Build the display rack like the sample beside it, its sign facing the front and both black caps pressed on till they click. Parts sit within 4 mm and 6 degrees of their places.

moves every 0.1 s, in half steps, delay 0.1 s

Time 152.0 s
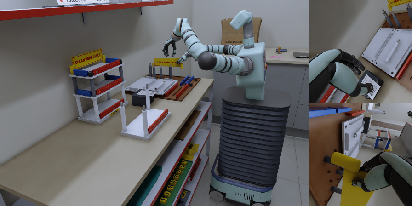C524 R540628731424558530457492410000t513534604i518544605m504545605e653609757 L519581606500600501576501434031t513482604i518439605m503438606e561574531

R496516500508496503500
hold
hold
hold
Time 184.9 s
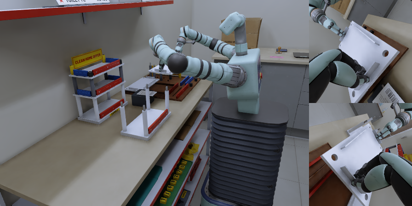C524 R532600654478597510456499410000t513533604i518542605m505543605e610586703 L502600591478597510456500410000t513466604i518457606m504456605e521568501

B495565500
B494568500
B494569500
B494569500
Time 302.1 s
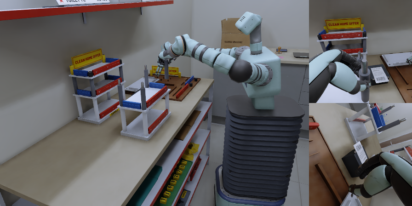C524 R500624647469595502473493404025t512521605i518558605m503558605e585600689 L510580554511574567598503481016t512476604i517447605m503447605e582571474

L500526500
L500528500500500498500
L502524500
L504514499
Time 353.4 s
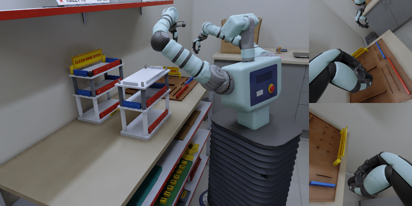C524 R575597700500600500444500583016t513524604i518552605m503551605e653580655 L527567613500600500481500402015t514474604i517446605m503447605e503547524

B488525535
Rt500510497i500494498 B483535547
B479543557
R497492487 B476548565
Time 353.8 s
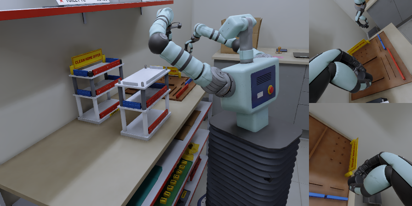C524 R554597686500600500436500577016t513524604i518552605m503551605e635580647 L514567595500600499491499400015t514474604i517446605m503447605e499547501

B474552570
B473553571
B473551569
L504496499 B475547565
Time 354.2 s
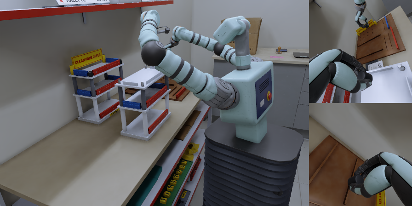C524 R511597644500600501421500562016t513524604i518552605m503552605e599580625 L491567546500600500512500401015t514474604i517446605m503447605e497547454

B479542558
Lt499489497 B483535548
B487527536
B492516522
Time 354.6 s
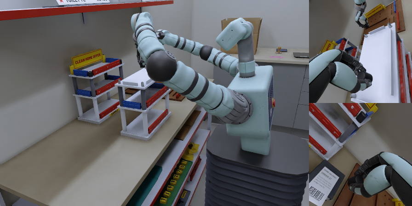C524 R483596602500600501412500547016t513524604i518552605m503552605e573580600 L481567502500600501530500404015t513474604i517446605m503447605e503547414

hold
hold
hold
hold
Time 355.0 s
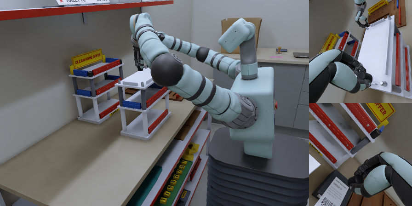C524 R478597594500600501410500543016t513524604i518552605m503552605e568580595 L480567494500600500533500406015t512474604i517447605m503446605e505547406

hold
hold
hold
hold
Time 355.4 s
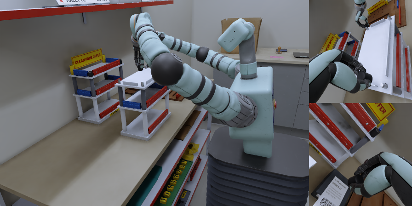C524 R478597594500600501410500543016t513524604i518552605m503552605e568580595 L480567494500600500533500406015t512474604i517447605m503446605e506547405

hold
hold
R515488486500494500500 L504500498
R533474471500490500500 L503502496
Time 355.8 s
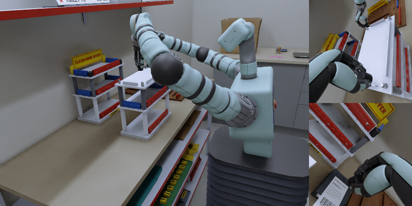C524 R478597594500600500410500543016t513524604i518552605m503552605e568580595 L480567495500600500533500406015t512474604i517447605m503446605e506547405

R548462457500484500500 L505504496
R561454447500478500500t501511497i499493498m501495498 L505508497501500502500
R567450441500474500500t501513497 L504510498
R568450439500472500500t501515496i499491497m501494498 L504514498
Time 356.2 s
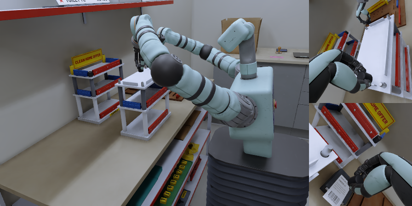C524 R488590586499600501405499532016t513524604i518552605m503552605e575577598 L481569494500600500533500406015t512474604i517447605m503446605e505548405

R567450437499470498500 L504518498
R563452437499468498500 L504518498501500502500
R554460437500468500500m500494497 L503516496
R545468441500466500500 L505518496
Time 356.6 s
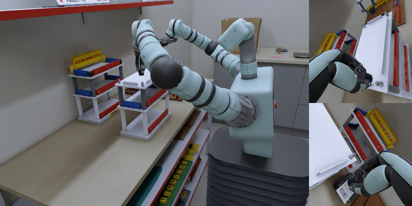C524 R502580572499600502401499510016t513524604i518552605m504552605e583572600 L481573494499600501533501406015t512474604i517447605m503446605e505549403

R532478447499464498500 L504516498
R520488453499464498500 L503512501t502489497i500505499
R512494456497466499500 L502510499
R509498463498468501500 L502506499501500502500
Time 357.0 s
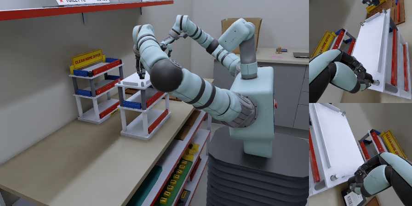C524 R509575561498600502401499484016t513524604i518552605m504551605e584571600 L481577494499600501533501406015t512474604i517446605m503446605e504551402

R508508474500478500500 L502504499
R506518484500488500500 L504502498
R504512494
hold
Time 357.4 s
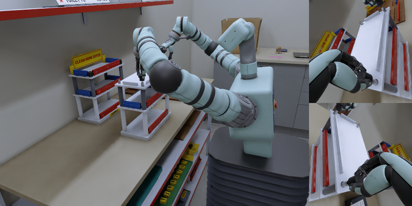C524 R510578555498600501406498467016t513524604i518552605m504551605e582573600 L481578494498600501533502406015t513474604i517446605m503447605e504551401

hold
hold
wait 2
R501498497 L501496497
hold
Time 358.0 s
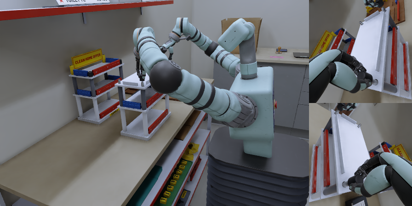C524 R510578555498600501406498467016t513524604i518552605m504551605e582574601 L481578494498600501533502406015t513474604i517446605m503447605e504551401

hold
hold
R502500499 L503500496502500499500
R504502498 L504502494508500498500t500489497m501504499
R505504497 L503506496508500498500
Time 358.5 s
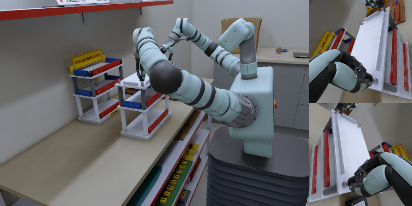C524 R510579555498600501406498467016t513524604i518552605m504551605e582574601 L481579494499600502533503406015t513474604i517446605m503446605e504552401

R503506496 L503508496
R502508499498500501500 L502508499
R502510499 L503508501
R503508501 L504508500
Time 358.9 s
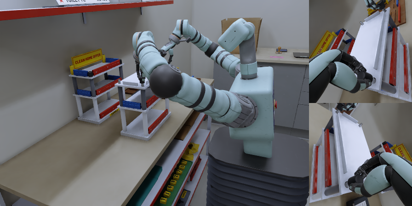C524 R510581554498600500406498467016t513524604i518552605m504551605e582575601 L481581493499600505533505406016t513474604i518446605m504446606e504553399

R504508500 L504508498
R504508498 L502508499
R501508497 L502508499
R502508499 L502510499
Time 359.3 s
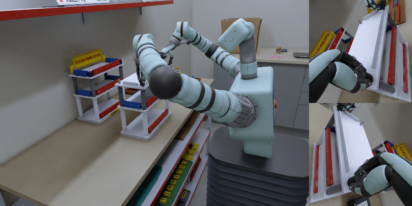C524 R510584554498600500406498467016t513524604i518552605m504551605e583577602 L481584493499600505533505406016t513474604i518446605m504446606e504554398

R504508498 L502510499
R504506498 L504506498
Li499507498m500505498
R500496500 L502496499t501486496i499508498m500506498
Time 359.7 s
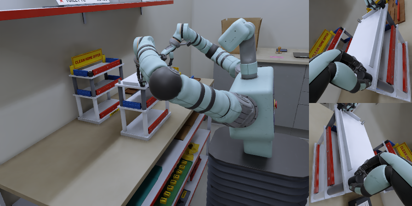C524 R510585554497600500406498467015t513524604i518552605m504551605e583578602 L481585493499600505533505406015t513474604i518446605m504446606e503555398

hold
L500498500
R504498498
hold
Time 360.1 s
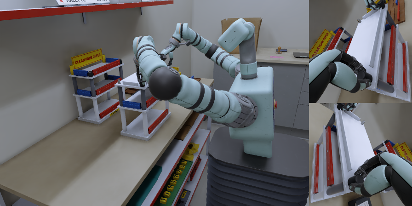C524 R510585554498600500406498467015t513524604i518552605m504551605e583578602 L481585493499600505533505406015t513474604i517446605m504446606e503555398

hold
Lt501490497i500506498
Rt501508498i500495499m500497499 Lt500495499i500503499m500503499
Rt500501500i500499500m500499500 Lt500499500i500501500m500501500
R502496499t500499500i500501500m500501500 Lt500501500i500499500m500499500
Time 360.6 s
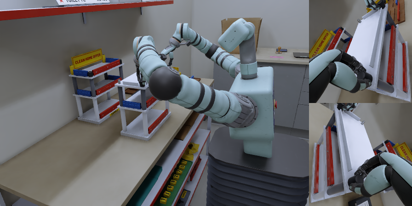C524 R510585554498600500406498467016t513524604i518553605m504552605e583578602 L481585493499600505533505406016t513474605i517446605m504446606e503555398

Rt500498500i500501500m500502500 Lt500501500i500498500m500498500
R502498499t500498500i500502500m500502500 Lt500502500i500498500m500497500
Rt500498500i500503500m500503500 Lt500502500i500497500m500497500
Rt500496500i500505500m500506500 Lt500506500i500495500m500495500
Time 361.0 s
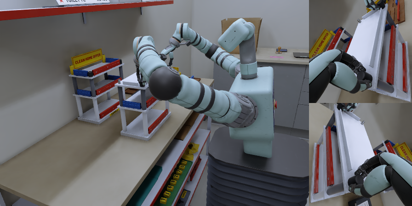C524 R510585554498600500406498467021t512521604i518555605m504554605e583578602 L481585493499600505533505406020t513476605i517444605m504443606e503555398

Rt500497500i500505500m500506500 Li500497500m500497500
Rt500498500 L504496498t500504500
hold
hold
R502496499 L502496499m500500499
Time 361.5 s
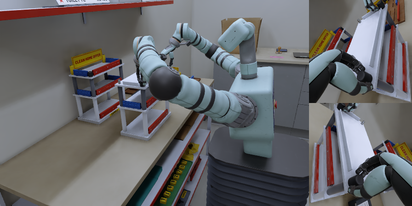C524 R510585554498600500406498467029t512518604i518560605m504560605e583578602 L481585493499600505533505406029t512481605i517440605m504440606e504555398

R502488499 L502488499499500498500i501500500
R502474499501500497500 L502474499495500498500
R509468500 L505468493493500499500
R523472507499500498500 L510474480494500501500
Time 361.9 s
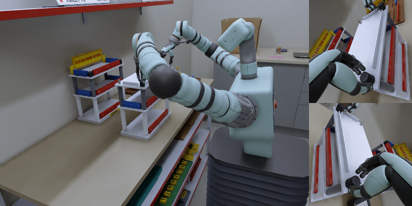C524 R510582554499600501406499467029t512518604i518560605m504560605e582576601 L481582493500600502533502406029t512482605i518440605m504440605e504554399

R530486508499500498500 L512488474
R522504505 L509506482
R511516504 L504514494
R501516502 L497514499
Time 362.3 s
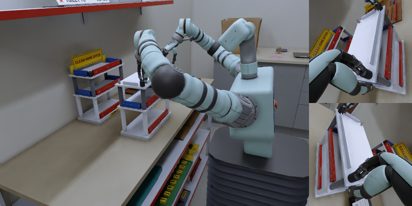C524 R515581556499600500406500467029t512518604i518560605m504560605e586574602 L483581489500600501533501406029t512482605i518440605m504440605e505553397

R496516502 L496518500m500500501
R495520503 L494522501i499499500
R493524503 L494526501
R493528503i500501501 L494530501i499498501m500499502
